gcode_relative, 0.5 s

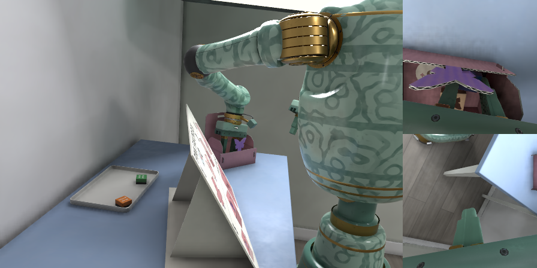R 477 -219 81, -2 42 -91, -3 91 42, 0. L 438 141 38, -10 19 -98, -1 98 19, 31. Base. Camera -517 836 467, 82 -50 -29, -51 -86 5

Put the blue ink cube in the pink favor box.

T1 G91 G1 X0.0 Y0.0 Z0.0 A0.0 B0.0 C0.0 S0.2
T2 G91 G1 X0.3 Y-0.3 Z-6.6 A0.0 B-0.2 C0.3 S46.1
